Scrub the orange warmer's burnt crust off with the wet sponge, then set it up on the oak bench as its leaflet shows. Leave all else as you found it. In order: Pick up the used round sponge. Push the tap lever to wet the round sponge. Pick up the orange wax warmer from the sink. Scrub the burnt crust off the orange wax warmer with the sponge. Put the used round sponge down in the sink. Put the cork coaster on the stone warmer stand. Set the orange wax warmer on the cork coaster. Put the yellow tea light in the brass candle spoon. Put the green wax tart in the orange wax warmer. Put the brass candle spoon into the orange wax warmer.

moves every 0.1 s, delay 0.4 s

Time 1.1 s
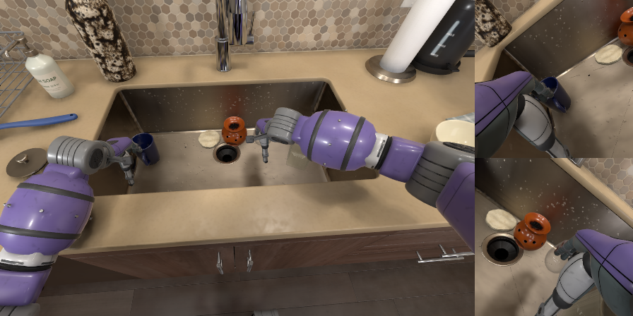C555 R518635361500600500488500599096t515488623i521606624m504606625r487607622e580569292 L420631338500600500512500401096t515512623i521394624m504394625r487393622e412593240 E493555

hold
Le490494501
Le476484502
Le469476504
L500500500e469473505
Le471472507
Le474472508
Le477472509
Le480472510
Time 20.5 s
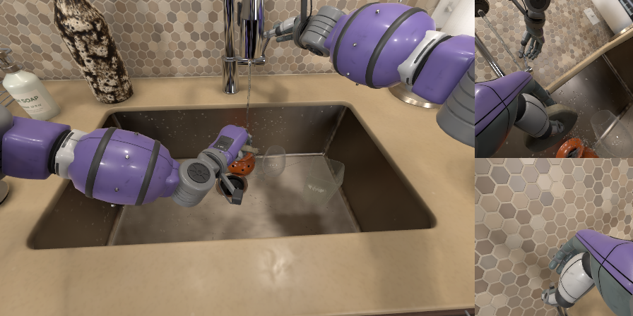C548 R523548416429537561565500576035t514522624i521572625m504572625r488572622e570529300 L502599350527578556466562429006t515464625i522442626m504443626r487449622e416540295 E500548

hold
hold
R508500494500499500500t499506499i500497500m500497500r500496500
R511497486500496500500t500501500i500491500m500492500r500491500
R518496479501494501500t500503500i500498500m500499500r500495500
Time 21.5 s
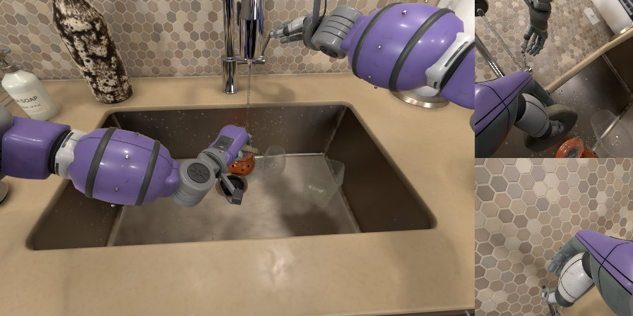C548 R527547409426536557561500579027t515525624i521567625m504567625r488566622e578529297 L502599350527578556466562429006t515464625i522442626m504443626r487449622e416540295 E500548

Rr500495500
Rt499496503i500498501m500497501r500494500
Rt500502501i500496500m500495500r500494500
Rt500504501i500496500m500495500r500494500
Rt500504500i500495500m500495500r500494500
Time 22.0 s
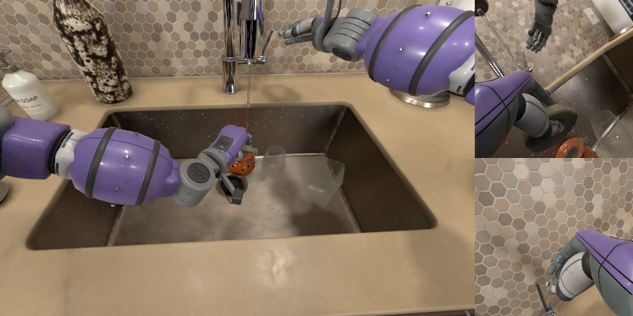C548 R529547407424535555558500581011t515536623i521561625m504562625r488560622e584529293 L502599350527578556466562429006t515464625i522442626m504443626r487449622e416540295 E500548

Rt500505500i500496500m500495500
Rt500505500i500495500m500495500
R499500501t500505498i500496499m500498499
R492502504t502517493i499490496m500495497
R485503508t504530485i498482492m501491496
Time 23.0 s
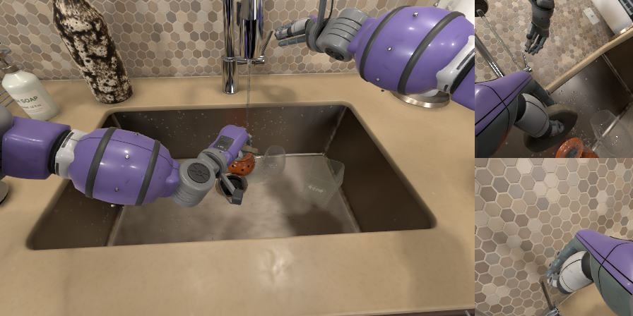C548 R525548409424535555559500581000t515548622i523552625m505550624r488551622e580529296 L502599350527578556466562429006t515464625i522442626m504443626r487449622e416540295 E500548

R481497499
R493497496t502495501i500499499m500503500r500509500
R504496493t502480503i500510500m500514501r500513501
R511495491t502471503i500518500m500518500r500522500
R515496491t502471503i500516500m500515500r500517500
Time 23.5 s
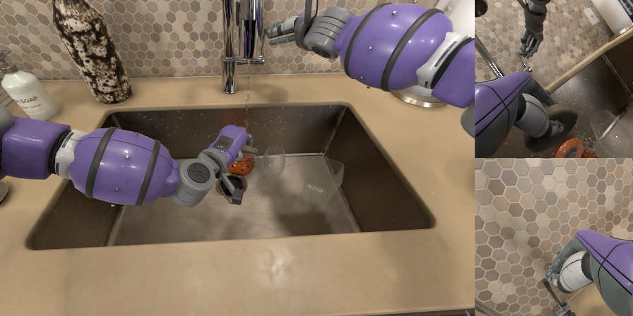C548 R520547410425535556559500580000t513549621i521555626m504553625r488550622e575529298 L502599350527578556466562429006t515464625i522442626m504443626r487449622e416540295 E500548

R512498495i500511499m500510499r500512499
Rt500494500
Ri500502500
Rr500501500
hold
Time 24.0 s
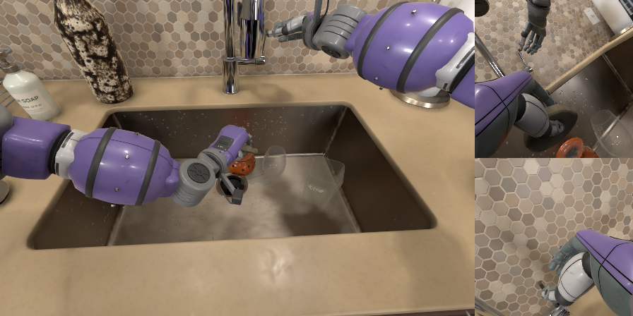C548 R525545407424535555559500581037t515520625i521572625m504571625r487572622e582529295 L502599350527578556466562429006t515464625i522442626m504443626r487449622e416540295 E500548

hold
hold
hold
hold
R502501498 L498500500
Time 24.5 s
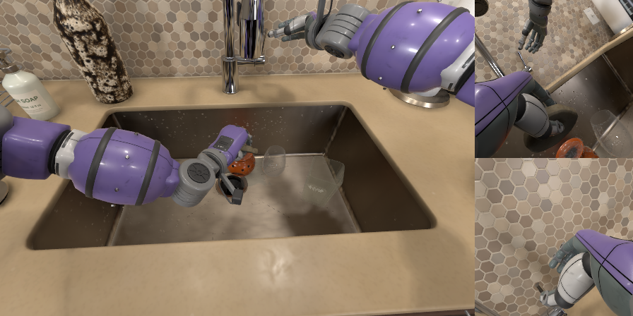C548 R525545407424535555558500581040t515519625i521574625m504574625r487574622e582528295 L502599350527578556466562429006t515464625i522442626m504443626r487449622e416540295 E500548

R507505489498502498500t500495500i500506500m500506501r500506500 L486500503498499500500e490494496
R514510478495504496500t500489500i500512500m500512501r500512500e521496488 L471501505495497499500e480490491
R520514469494505494500t500484500i500516500m500516500r500516500e528494482 L460501506494496499500e472488486
R523518463492506492500t500482500i500518500m500518500r500518500 L453501507493496499500e469488482
R520523460491506491500t500482499i500518499m500518499r500517500 L451501509492496500500e469487480
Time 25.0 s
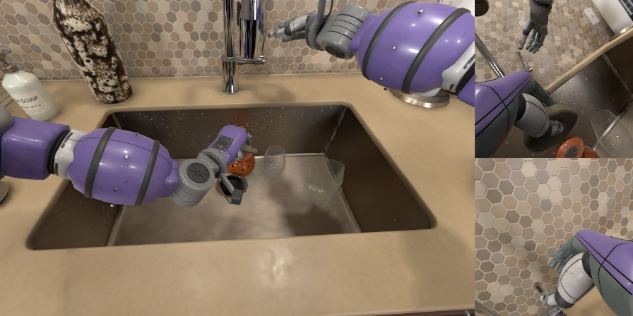C548 R526546405425536555559500580042t515518625i521575625m504575625r487576622e584529293 L500599350527579555467561429006t516464625i522442626m504443626r487449622e414539294 E500548

R512527462491506491500t500486499i500511500m500514500 L452501509492496500500e471488479
R499535469492506492500i500506500r500508500 L451501509493496500500e474488479
R485541477493506493500i500503500 L451501508493496499500e476488479
R473542486494505494500 L457501507493496499500e480496480
R467542491494504494500 L464502506494497500500
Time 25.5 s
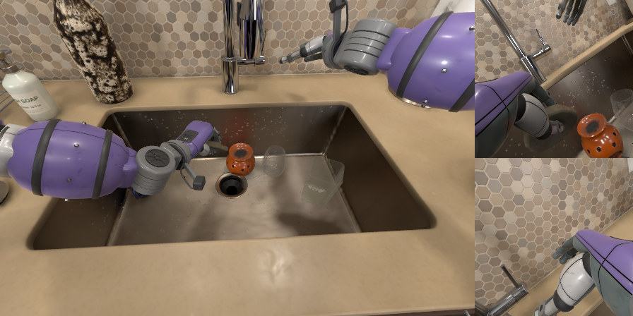C548 R536557387437553557568502573093t515493624i521602625m504601625r487601622e598527284 L477600354524585547473552419006t516464625i522442626m504443626r487449622e399534285 E500548

R465539494495503495500 L479500504497498500500
R466541494495503496500
R467539494496503496500e467517517
R467539494496504495500e464516516 L501500500
R466539494496504495500e460519514
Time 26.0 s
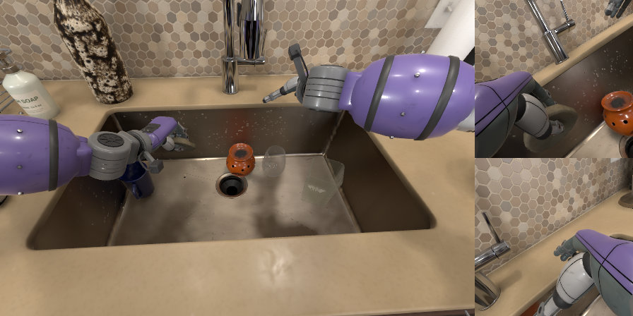C548 R524579379449565556574501567096t515490624i522604625m504604626r487605622e588535291 L457601357522589539478544413006t516464625i522442626m504443626r487449622e390531276 E500548

R467539494496503496500e461521510
R473543495497502497500e465529504 L500500500
R482546497498502498500e473534498
R491540498
R497532499499501499500
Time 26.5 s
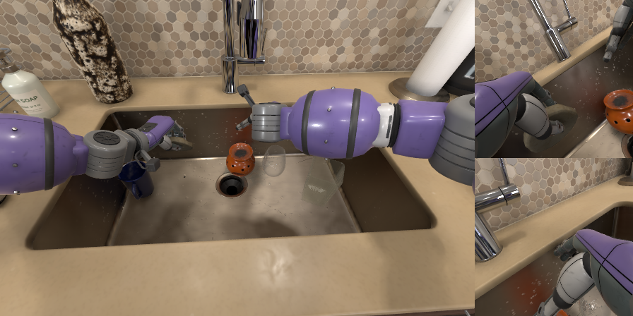C548 R507600376457573553578500562096t515490624i522604625m504604626r487605622e569544298 L457601357522589539478544413006t516464625i522442626m504443626r487449622e390531276 E500548

R500517500
hold
hold
hold
hold
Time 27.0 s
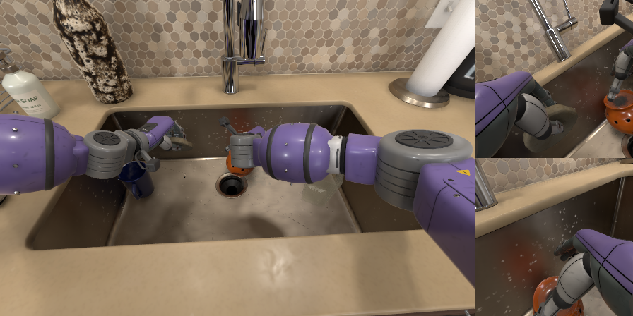C548 R502618375460576552580500560096t515490624i522604625m504604626r487605622e560557297 L457601357522589539478544413006t516464625i522442626m504443626r487449622e390531276 E500548

hold
hold
hold
hold
hold
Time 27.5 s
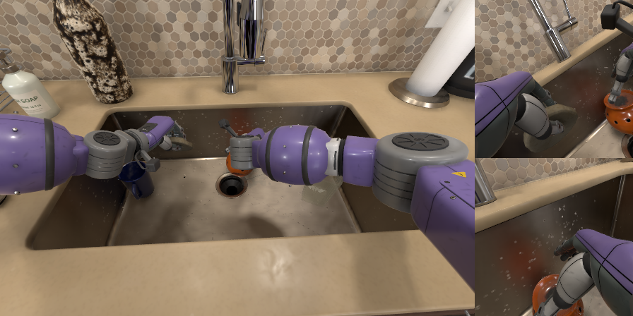C548 R502618375460576552580500560096t515490624i522604625m504604626r487605622e560557297 L457601357522589539478544413006t516464625i522442626m504443626r487449622e390531276 E500548

hold
hold
hold
hold
hold
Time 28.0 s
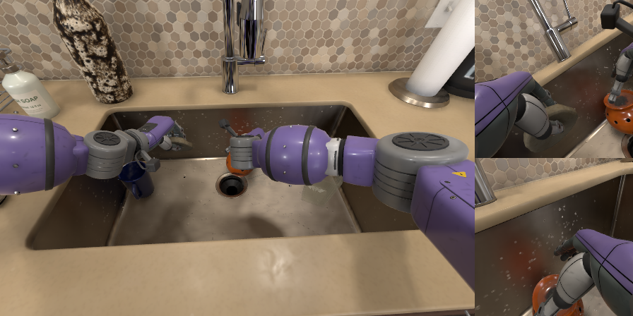C548 R502618375460575552580500560096t515490624i522604625m504604626r487605622e560557297 L457601357522589539478544413006t516464625i522442626m504443626r487449622e390531276 E500548

hold
hold
hold
hold
hold
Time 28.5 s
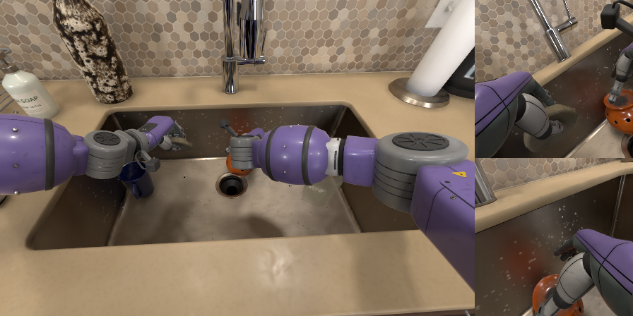C548 R502618375460575552580500560096t515490624i522604625m504604626r487605622e560557297 L457601357522589539478544413006t516464625i522442626m504443626r487449622e390531276 E500548

hold
hold
hold
hold
hold
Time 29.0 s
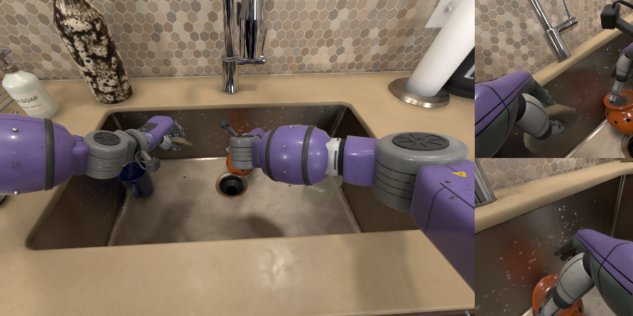C548 R502618375460575552580500560096t515490624i522604625m504604626r487605622e560557297 L457601357522589539478544413006t516464625i522442626m504443626r487449622e390531276 E500548

hold
hold
hold
hold
hold
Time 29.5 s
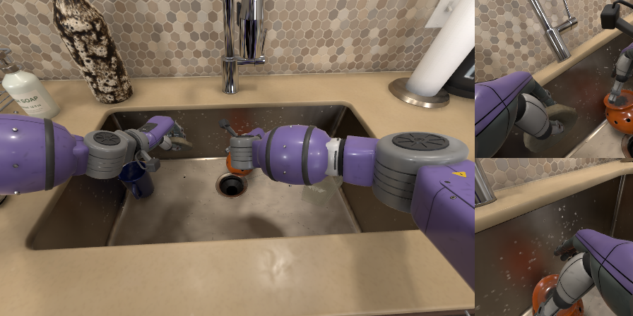C548 R502618375460575552580500560096t515490624i522604625m504604626r487605622e560557297 L457601357522589539478544413006t516464625i522442626m504443626r487449622e390531276 E500548

hold
hold
hold
hold
hold
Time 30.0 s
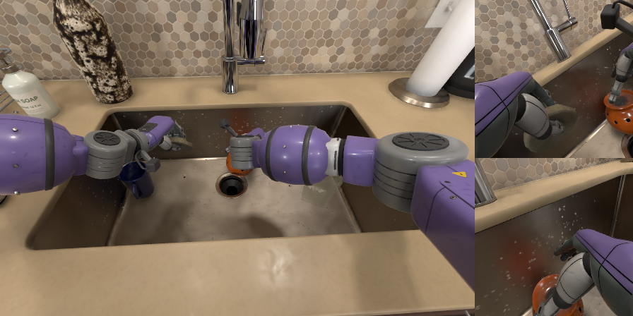C548 R502618375460575552580500560096t515490624i522604625m504604626r487605622e560557297 L457601357522589539478544413006t516464625i522442626m504443626r487449622e390531276 E500548

hold
hold
hold
hold
hold
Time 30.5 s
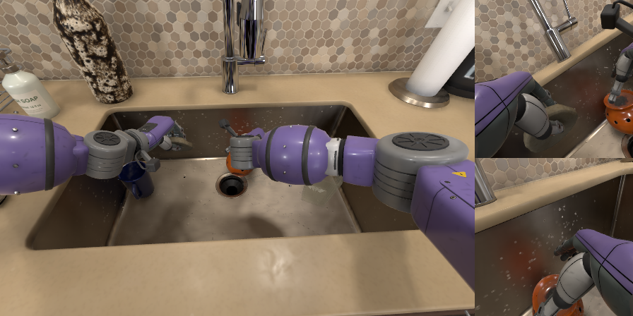C548 R502618375460575552580500560096t515490624i522604625m504604626r487605622e560557297 L457601357522589539478544413006t516464625i522442626m504443626r487449622e390531276 E500548

hold
hold
hold
hold
hold
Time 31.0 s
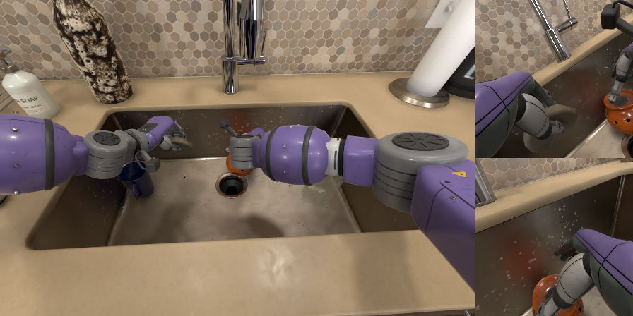C548 R502618375460575552580500560096t515490624i522604625m504604626r487605622e560557297 L457601357522589539478544413006t516464625i522442626m504443626r487449622e390531276 E500548

hold
hold
hold
hold
hold
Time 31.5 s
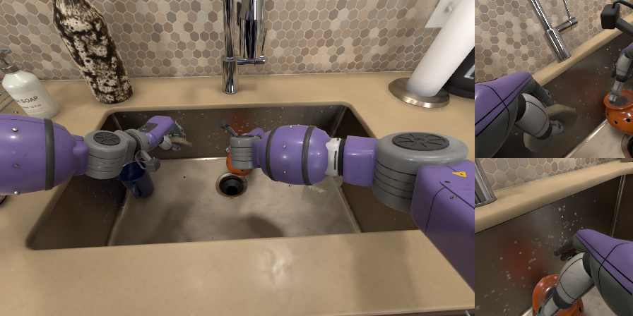C548 R502618375460575552580500560096t515490624i522604625m504604626r487605622e560557297 L457601357522589539478544413006t516464625i522442626m504443626r487449622e390531276 E500548

hold
hold
hold
hold
hold
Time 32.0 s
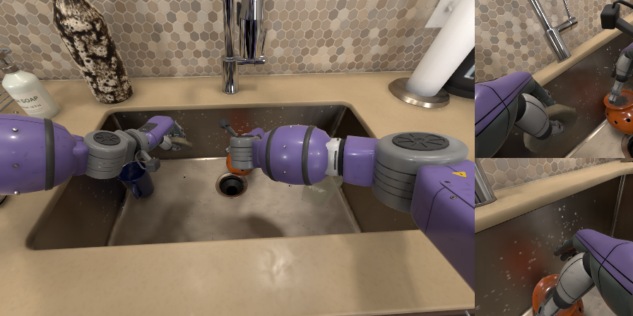C548 R502618375460575552580500560096t515490624i522604625m504604626r487605622e560557297 L457601357522589539478544413006t516464625i522442626m504443626r487449622e390531276 E500548

R500510500
R499521500e495519492
R499528499
R499528499501500501500
R499523500e492520491
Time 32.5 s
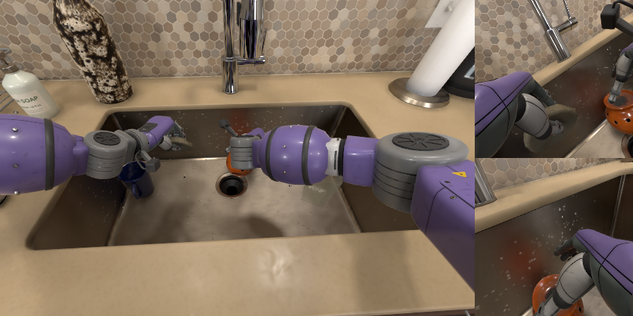C548 R502619375460575552580500560096t515490624i522604625m504604626r487605622e559557297 L457601357522589539478544413006t516464625i522442626m504443626r487449622e390531276 E500548

R499518501e493519490
R499510501e495512494
hold
R501501500
Rt500503501i499495501m500498500r500498500
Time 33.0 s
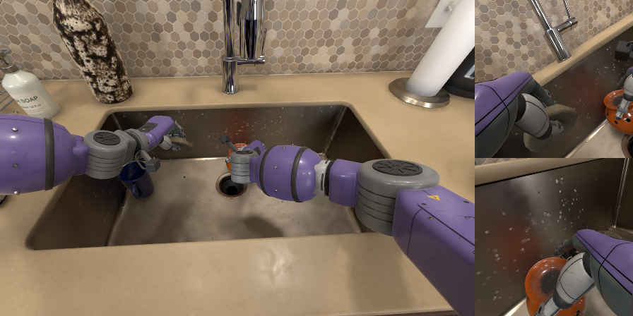C548 R501632375460575553580500561096t515489624i522604625m504604626r487605622e555568292 L457601357522589539478544413006t516464625i522442626m504443626r487449622e390531276 E500548

Ri499489501m500492500r500493500
Ri500486501m500489500r500489500
Ri500489500m500489500r500489500
Rt500501500i500490499m500501499r500502500
Ri500490500m500503500
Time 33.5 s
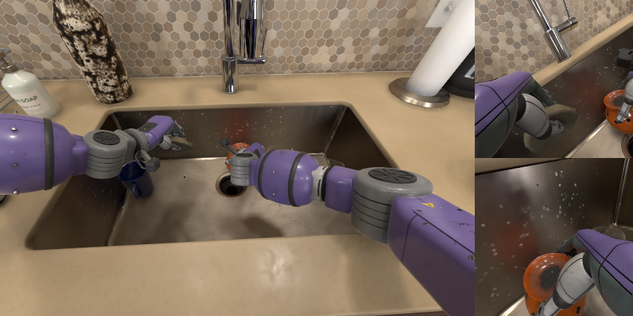C548 R501632375460575553580500561096t515490624i521601625m504603626r487604622e555569291 L457601357522589539478544413006t516464625i522442626m504443626r487449622e390531276 E500548

Rt500507502i500501500m500498500r501500500
Rt500517503i500497500m501493500r500499500
Rt501529504i499491500m501489500r500497500
R500500500t501529502i499485499m500489499r500496500
R500499500i499483499m500487500r500495500
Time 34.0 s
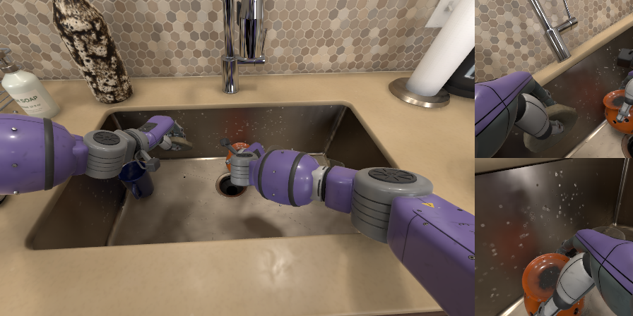C548 R501632375460575553580500560084t515492624i521585626m504597625r487600622e555569291 L457601357522589539478544413006t516464625i522442626m504443626r487449622e390531276 E500548

R500491498499499500500t500523500r501494501
R498482496499498500500i500483499r501494501
R492481495500493500500r501494500
R486489493500486500500
R481495493500482500500e511493501
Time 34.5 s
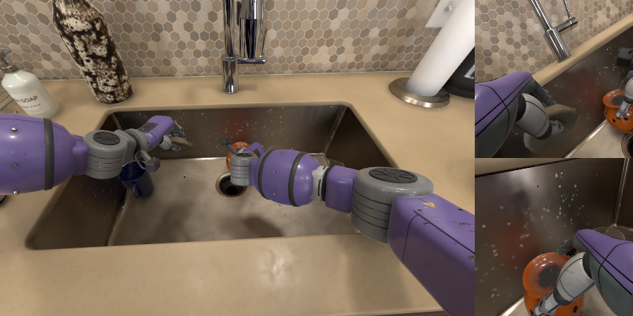C548 R501632375460575553580500561073t516502626i520585625m505594625r487597622e555569291 L457601357522589539478544413006t516464625i522442626m504443626r487449622e390531276 E500548

R480498493500480501500e508493502
R479499493500480501500i500487499m499492499r500494500e506493502
R480500492500480500500e505494502
R480500492500480500500e503494503
R480499493500480500500e501493504
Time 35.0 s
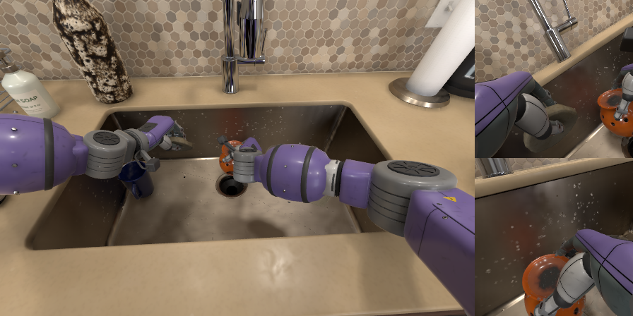C548 R493626371448575541562500578071t516501626i520582625m505591626r488594622e561565292 L456601357522589539478544413006t516464625i522442626m504443626r487449622e390531276 E500548

R479499493500480500500t499523501m500493500r501494501e498492505
R478499493500480500500e495490506
R479500493500480500500e492489507
R479500493500480500500e488487508
R482503494500483501500e486489507
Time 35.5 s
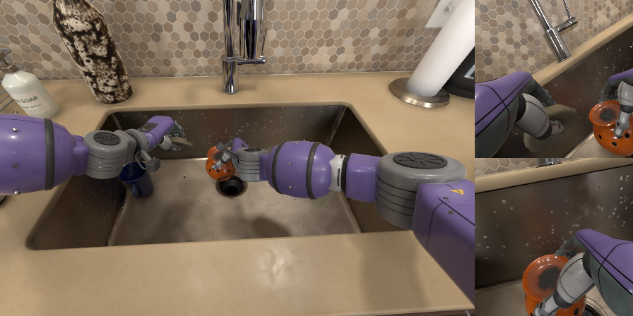C548 R482627366437575520531500595070t516501626i520582625m504591625r487594621e562562294 L457601357522589539478544413006t516464625i522442626m504443626r487449622e390531276 E500548

R487506496500488500500
R493512497500493500500
R497513499
R500511499
hold
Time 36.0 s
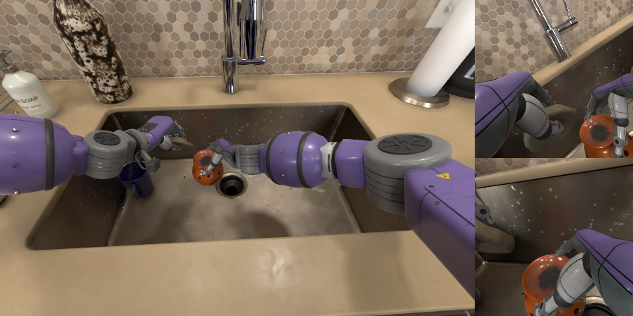C548 R472629362434575499499500600071t515501626i520582625m504591625r488594622e555557297 L457601357522589539478544413006t516464625i522442626m504443626r487449622e390531276 E500548

Rt498523501i501488500r501495500
hold
hold
hold
hold
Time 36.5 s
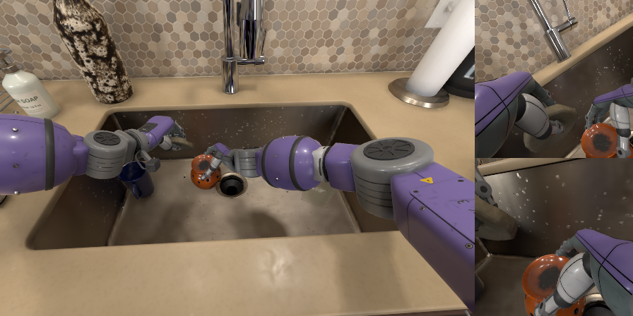C548 R471632362434575498497500600071t515500626i521582625m504591625r488594622e553560297 L457601357522589539478544413006t516464625i522442626m504443626r487449622e390531276 E500548

hold
hold
L501500501499501499500
L506504503495502497500
L513507506491503493500
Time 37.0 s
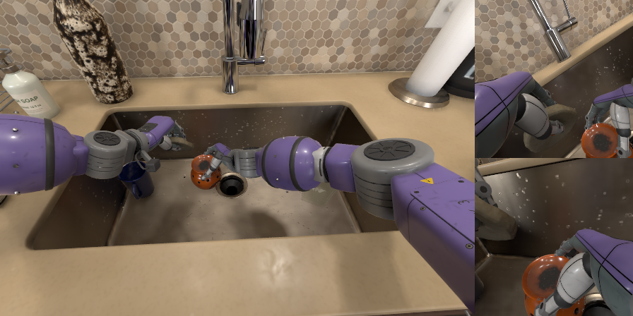C548 R471632362434575498497500600071t515500626i521582626m505591625r488594622e553560297 L457601357522589539478544413006t516464625i522442626m504443626r487449622e390531276 E500548

L517510508487503491500
L520511509485504489500
L521511510485504489500
Rt500523501i500488499m498494500r500494501 L521513510485504489500
L521513511485504489500
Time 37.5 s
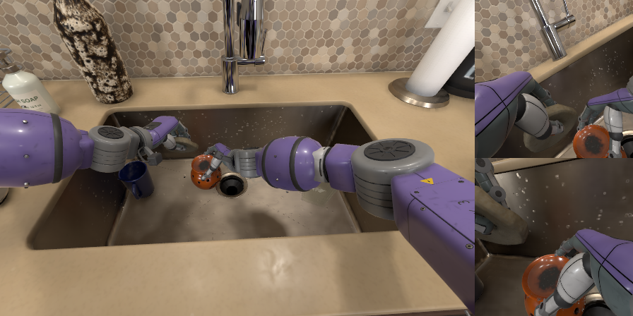C548 R471632362434575498497500600071t515500626i521582626m505591625r488594622e553560297 L461604359531591527478535409006t516464625i522442626m504443626r487449622e394530280 E500548

L520516510486504489500
L514525508490502492500
Rr500496500 L508535505495501496500
L504535501
L501532494499500500500
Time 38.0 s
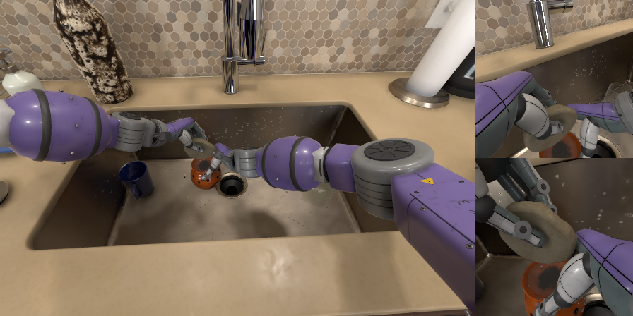C548 R471632362434575498497500600071t515500626i521582625m504591625r488594622e553560296 L473610363551586500476514404006t515464625i522442626m504443626r487449622e407531291 E500548

L495526477
L492521467
Rt501529499i500487499m500490499 L497514492
L505513520i499504499
L501513503t498496499
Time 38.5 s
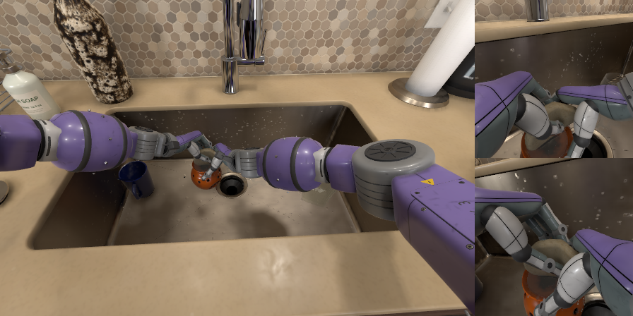C548 R471632362433574498497500600071t515500626i521582625m504591625r488594622e553560297 L475624361554584495476510404006t516464625i522442626m504445625r487449622e409543291 E500548

L495511475
L498511491
Rt502530498i500487498m499489499 L505512517
L502512502
L496510475
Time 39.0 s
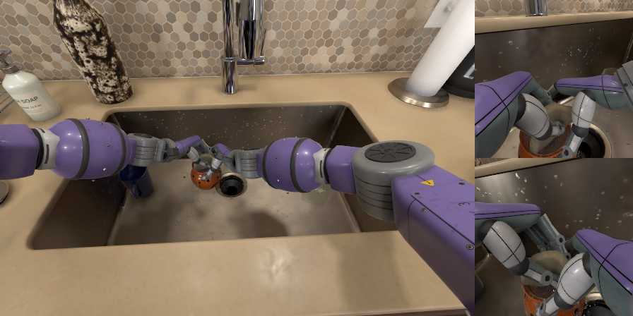C548 R471632362433575499497499600069t514501625i521581625m505591625r488594622e553561296 L474625358554584496476511404006t517465625i521442626m504444625r487449622e407544289 E500548

Rt502530498i499486499m499488499 L499511491t499494499
L505512517
L503512502
L496510476
L499511491
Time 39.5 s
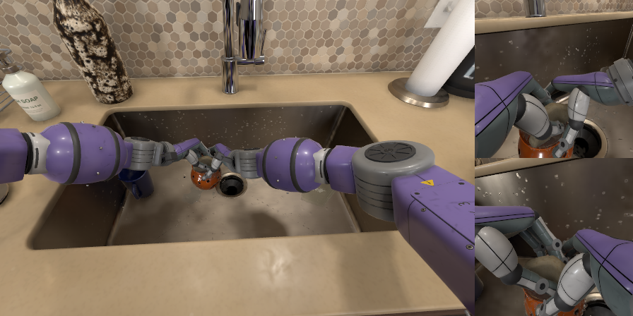C548 R472632362434575499497499600068t514502625i521580625m505590625r488594622e554561297 L475625359554584496476511404006t516464625i521442626m504443625r487449622e407545290 E500548

Rt502531498i500486498m500488499 L506512517
L504512502
L497510476
L499511491
L507512517
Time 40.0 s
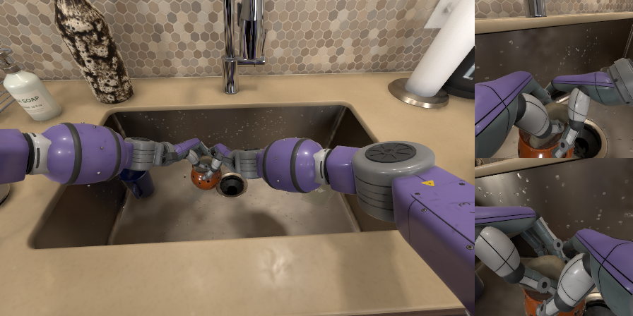C548 R472632362434575499497499600068t514502625i520580625m505590625r488593622e554561297 L476626361554584496476511404005t516466626i521445625m504446624r488453620e410545292 E500548

L504512501
L497510475
L499511490
L507512516
L504512502
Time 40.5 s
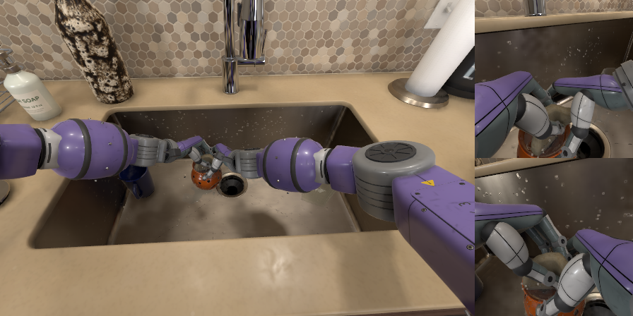C548 R472632362433575499497499600067t514502624i521579625m505590625r488593622e553560297 L476625361554584496476510404006t516467626i521445625m504446624r488453620e409544291 E500548

L498511475
L500511490
L507512516
L505512501
Ri500485498m499487499r500496500 L499511476
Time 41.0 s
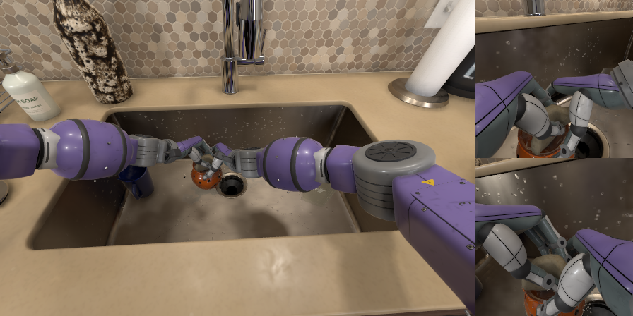C548 R471632362434575499497499600067t514502624i521579625m505589625r488593622e553561296 L475625358554584497476511403005t516463625i521442626m504443625r487449622e406544289 E500548

L501511490
L508512516
L505512501
L498511475
L501511490
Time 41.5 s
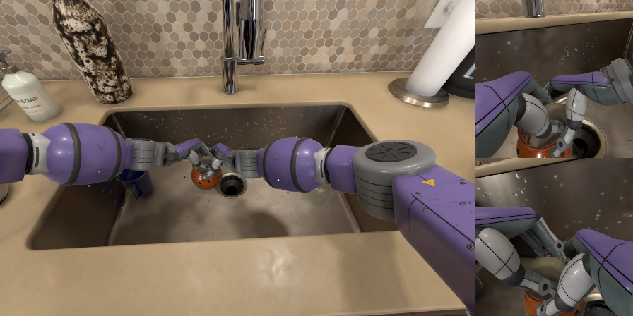C548 R472632362434575499497499600067t514502624i520579625m505589625r488593622e554561297 L476625358554584497476511404006t516463625i521441626m504443625r487449621e407545290 E500548

L508512516
Rr500495500 L506512502
L499511475
L502511490
L509512516
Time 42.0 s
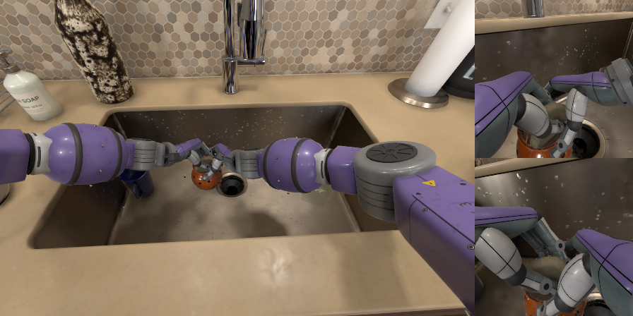C548 R472632363434575499497499600067t513502624i520579625m505589625r488592621e554561297 L477625361554584496476511404005t516466626i521445625m504446624r488453620e411544292 E500548

L506512501
L499511475
L502511489
L509512515e522509511
L507512501
